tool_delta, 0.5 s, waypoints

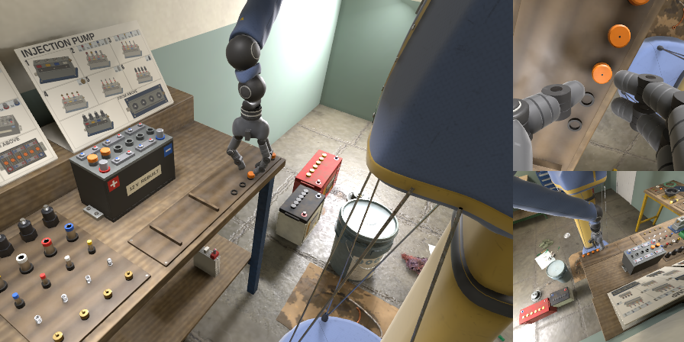R 39 678 913, 5 100 -1, 98 -5 -20, 28, tips 0 -26 177, 15 24 178, -15 25 178. Base. Camera 1565, 5 61 79, 100 -9 0

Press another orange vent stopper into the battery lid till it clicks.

R510500534500500500501t500500500i500499500m500500500
